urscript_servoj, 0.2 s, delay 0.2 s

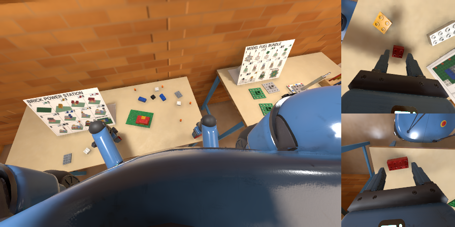R joints 12 -27 129 0 -102 -24, 264 -253 797, 0 0 -100, -21 98 0, 71. L joints 19 -9 114 0 -104 -78, 358 313 787, 0 0 -100, 86 52 0, 47. Torso joints 667. Base. Camera 90 -13 1571, 42 -9 -90, -22 -98 0
servoj([0.2033, -0.4720, 2.2512, 0.0028, -1.7757, -0.4169]) # right
rq_move(64) # right
servoj([0.3378, -0.1633, 1.9858, 0.0010, -1.8207, -1.3640]) # left
rq_move(129) # left
set_torso([0.667])
set_base([0.000, 0.000, 0.0000])

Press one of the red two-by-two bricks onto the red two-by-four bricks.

servoj([0.3348, -0.1721, 1.9114, 0.0010, -1.7368, -1.3611]) # left
set_base([0.000, 0.000, 0.0002])
